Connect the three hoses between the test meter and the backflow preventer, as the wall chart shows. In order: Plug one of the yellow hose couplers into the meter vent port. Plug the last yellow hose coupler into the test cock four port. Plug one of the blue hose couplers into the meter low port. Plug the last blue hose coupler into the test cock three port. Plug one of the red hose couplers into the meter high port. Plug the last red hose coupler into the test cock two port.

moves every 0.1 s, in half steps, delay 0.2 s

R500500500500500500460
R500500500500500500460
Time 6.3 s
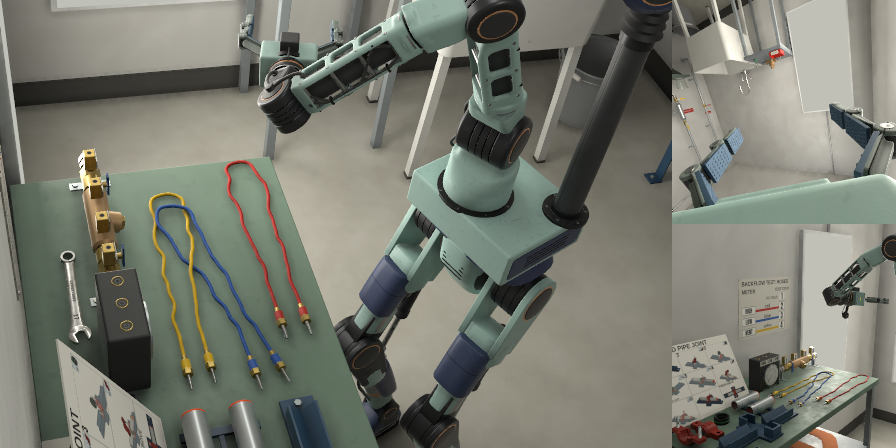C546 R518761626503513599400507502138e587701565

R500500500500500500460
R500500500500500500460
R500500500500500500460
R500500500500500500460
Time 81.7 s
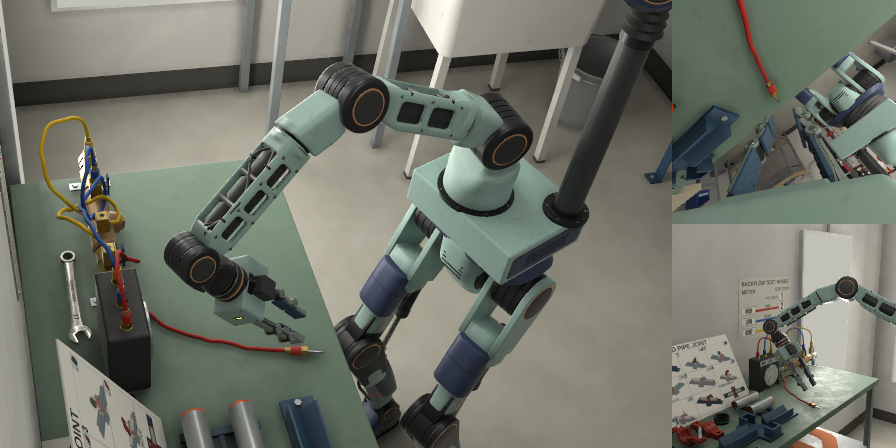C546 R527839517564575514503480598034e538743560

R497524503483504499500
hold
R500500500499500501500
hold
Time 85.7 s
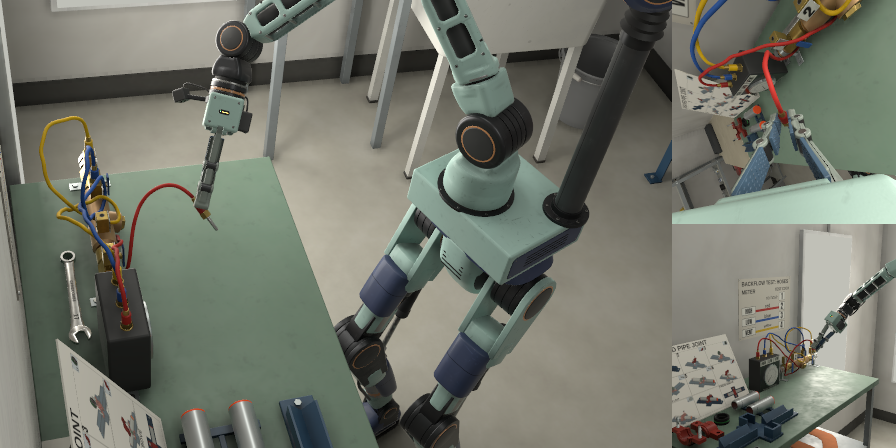C546 R481813568476573436487563577014e569712626

R401482501538520547500
R404488484539518540500
R420494478535516530500
R439500477530514521500
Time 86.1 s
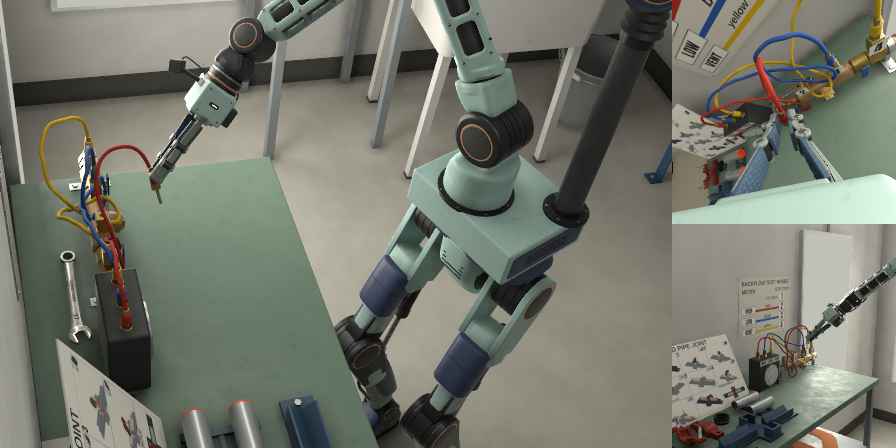C546 R460808572442571459479536591014e569709618

R451504479528512515500
R458506481525510512500
R474522486519508509500
R489536494517506506500
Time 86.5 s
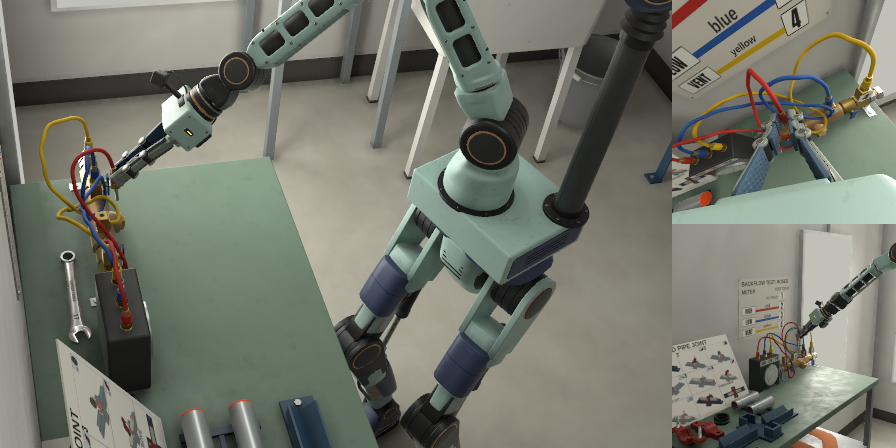C546 R447808568429567480484513598014e563708597

R497530497
R500510497503502500500
R501502499
hold
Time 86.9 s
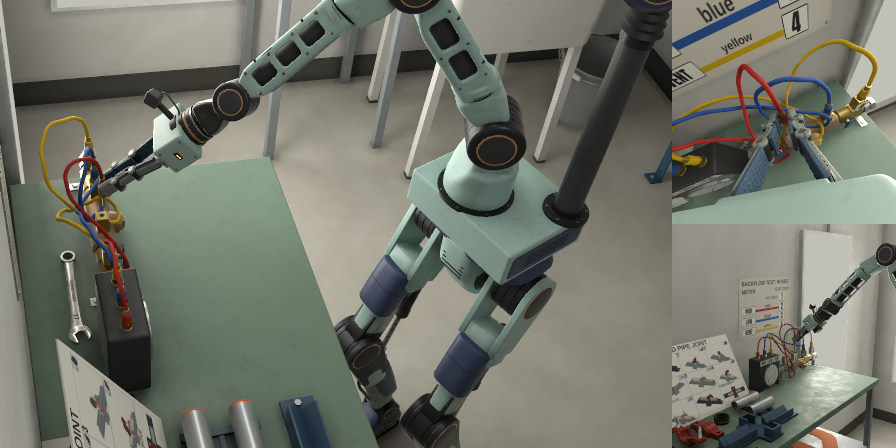C546 R445813567426566489488503599014e560709590

hold
hold
R497508500501500501500
R496516498
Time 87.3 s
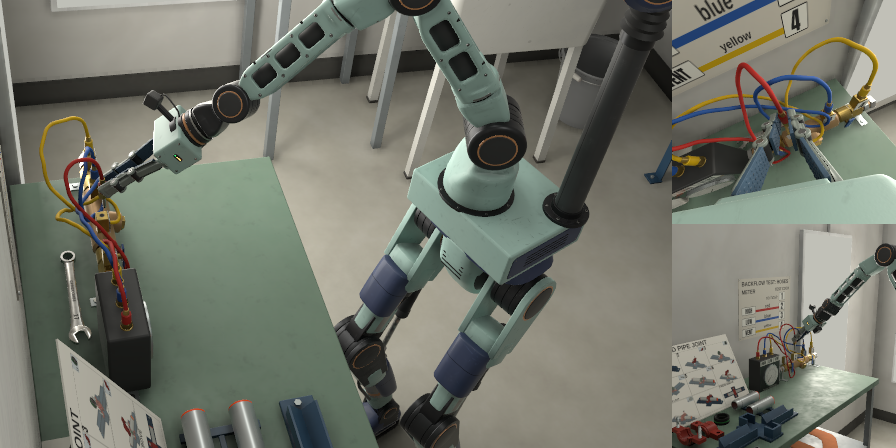C546 R445813567426566489488503599014e560709590

R497522497
R499520499
R496518498
R494516500
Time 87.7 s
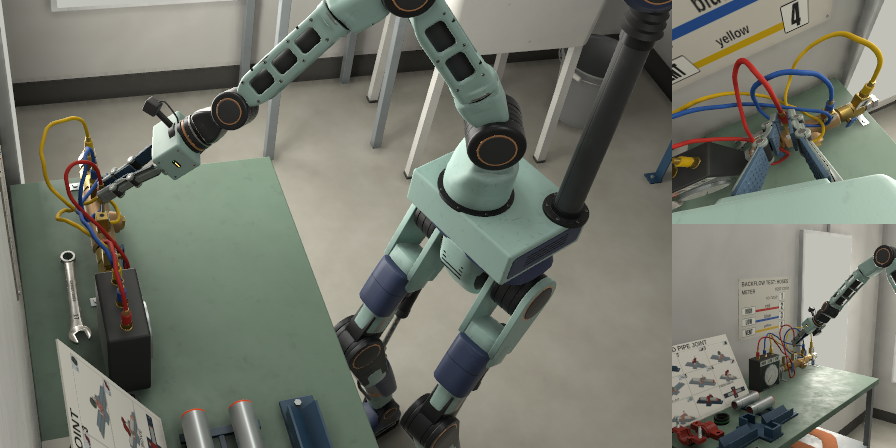C546 R444817567425566490488502599014e557711591

R494516500
R500518500
R500512500
hold
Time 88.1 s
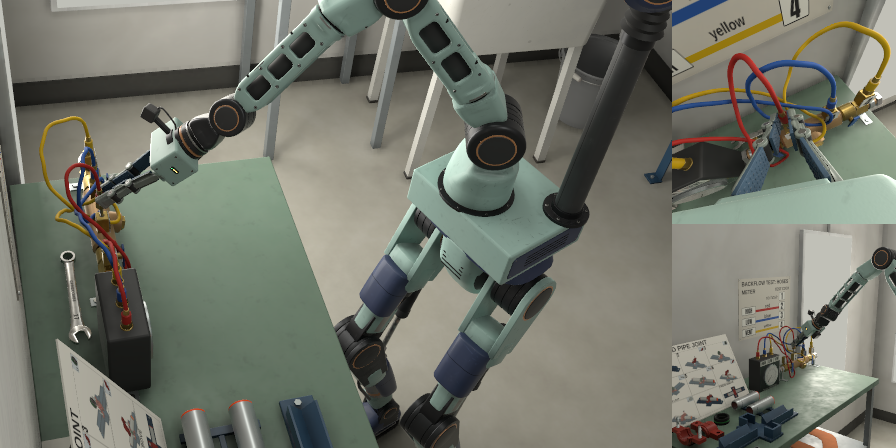C546 R443821567425566490488502599014e555714592

hold
R500522500
R500538500
R503554500
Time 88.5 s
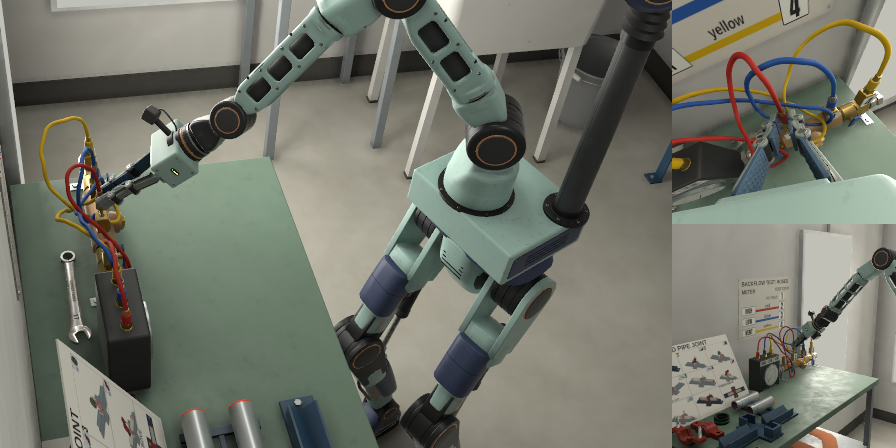C546 R443821567425565490488502599014e554714593

R503572500
R499578499
R503584500
R500582500
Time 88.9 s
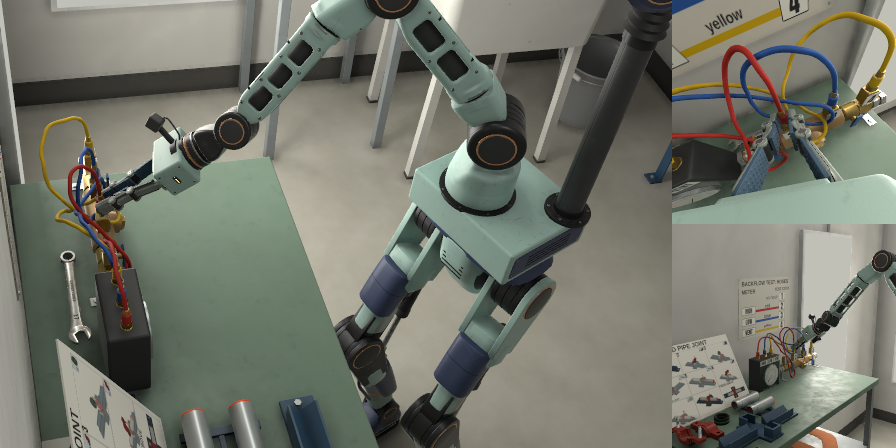C546 R443824567421561490488501599014e550717596

R492508500500500497500
hold
hold
R492508500500500500500
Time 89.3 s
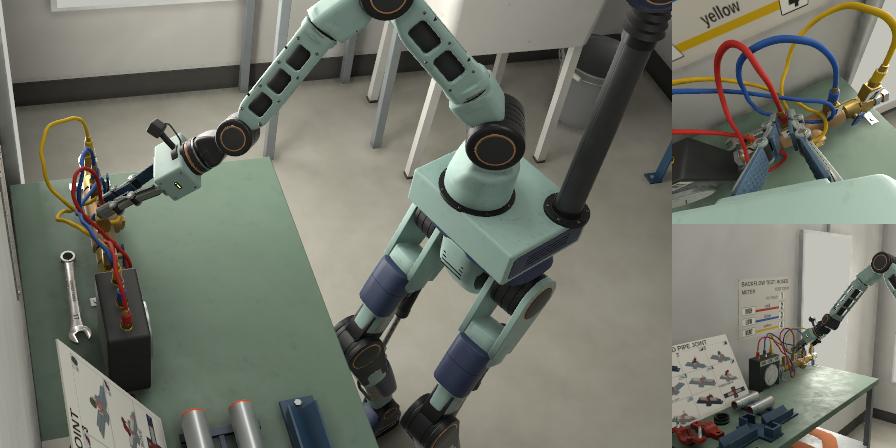C546 R443827567422562490488501599014e550718596

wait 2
R494506500
hold
R497504500
R499502501
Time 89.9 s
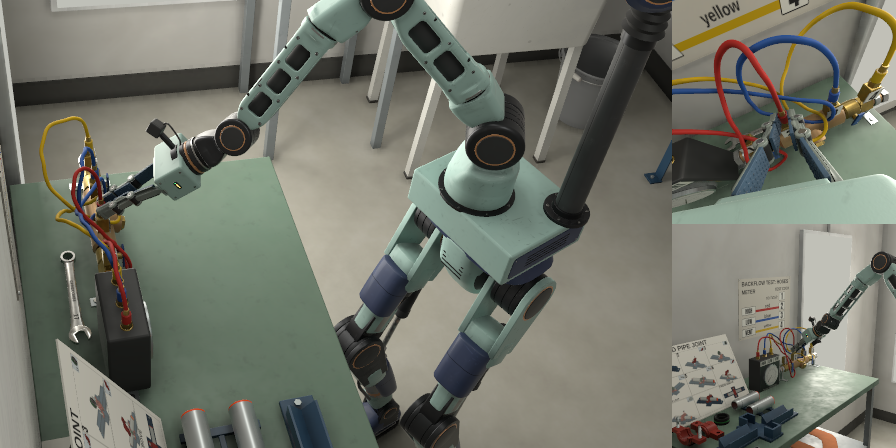C546 R443827567422562490488501599014e550718596

R499502501500500497500
R499500501500500492500
R499496499498500489500
hold
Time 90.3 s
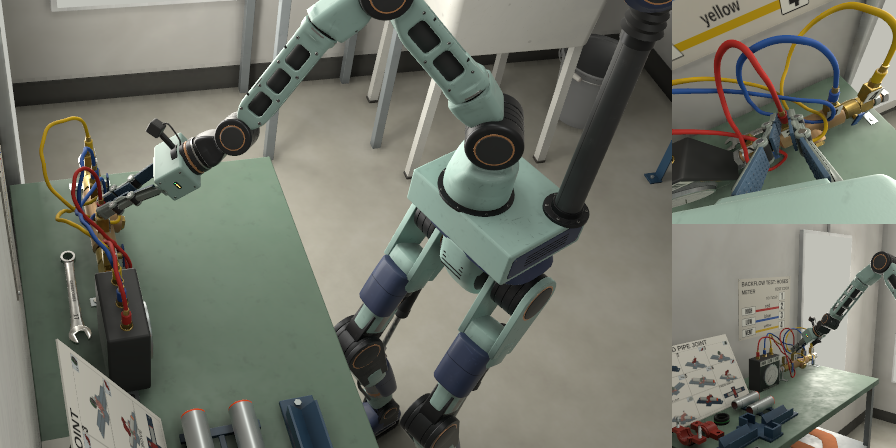C546 R443827567423562490488501599014e551717595

R500496500499502499500
hold
hold
R500500500499500499520
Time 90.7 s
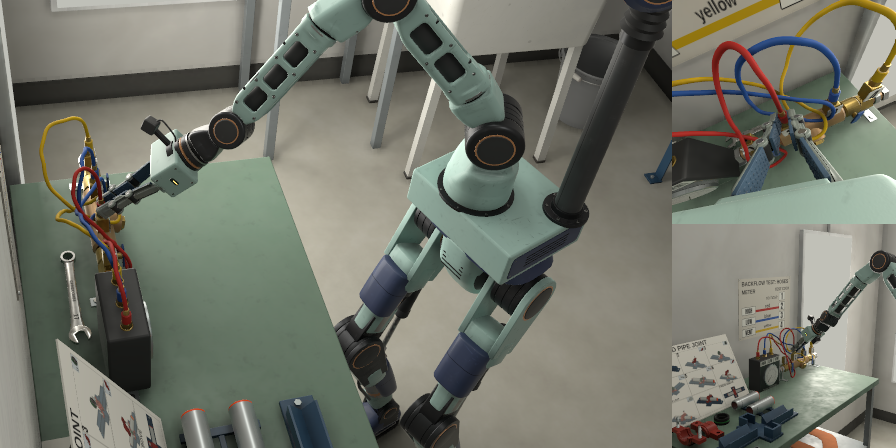C546 R443827567425566490488501599014e551716593

R500502500500500500524
R500504500
hold
hold
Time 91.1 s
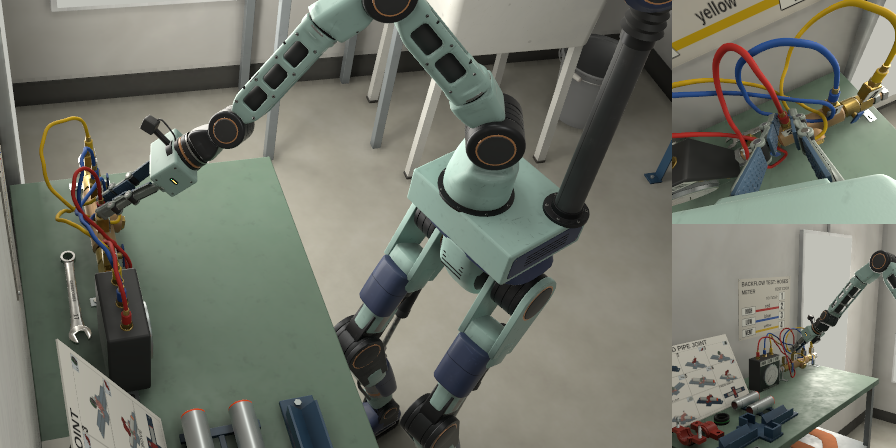C546 R443826567425566490488501599032e551717593

R504498502
R521482502
R541464506
R560452510
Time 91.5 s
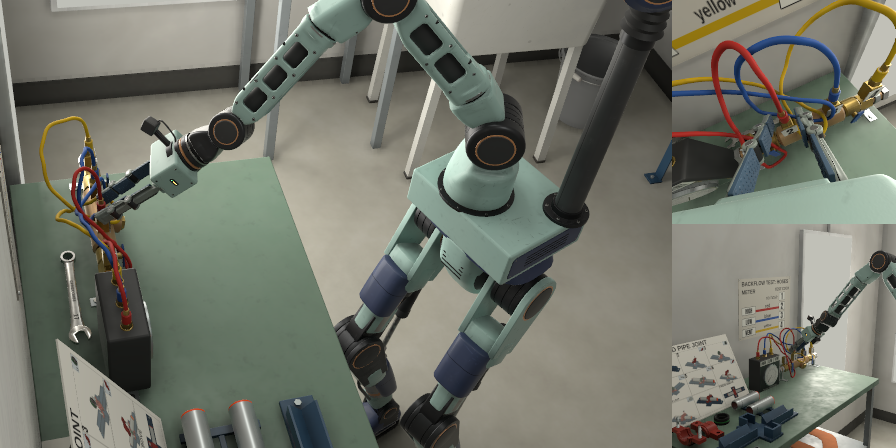C546 R444826567425566490488501599038e553715593

R572450513
R577450513
R576452515
R569458513499500499500
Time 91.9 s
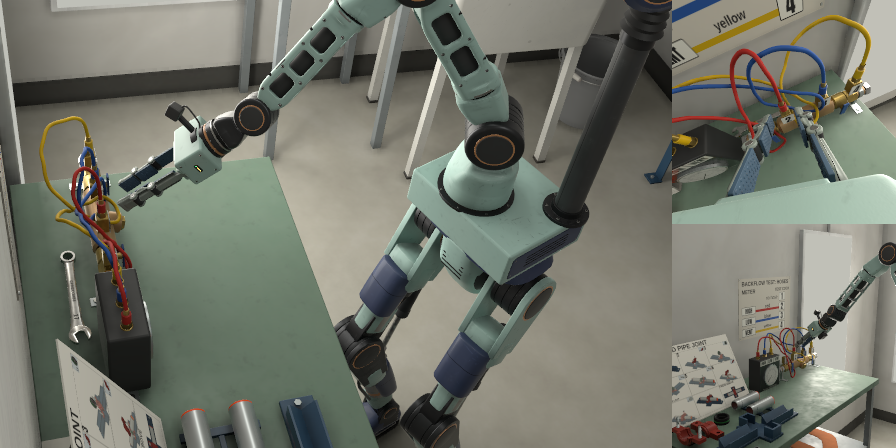C546 R457816569425566490488501599038e568705595

R562464511
R550472511
R538478506
R520488504
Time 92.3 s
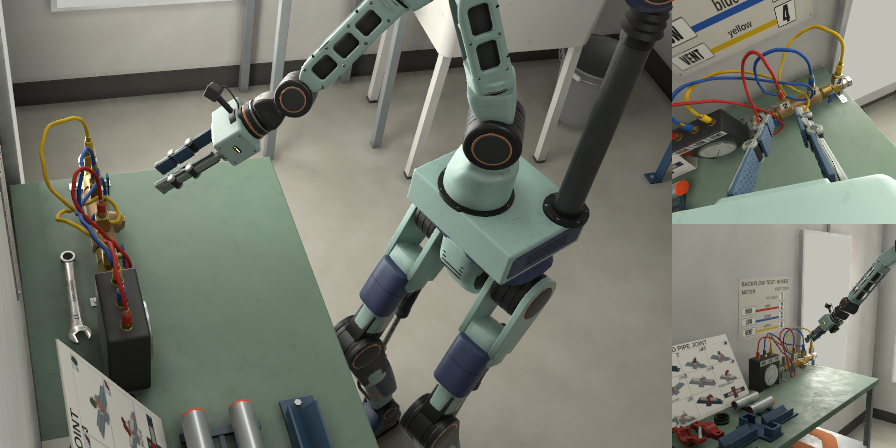C546 R472807572425566490488502599038e584698595

R507496502
hold
hold
hold
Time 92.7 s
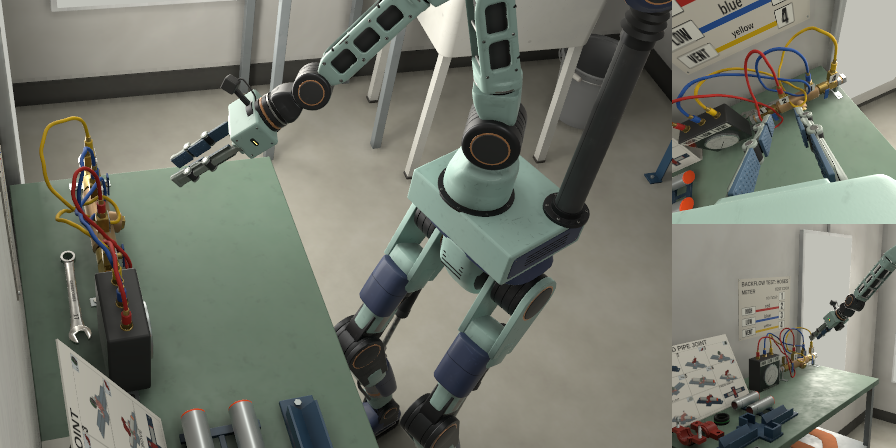C546 R476805573425566490488502599038e587697594

hold
hold
hold
hold
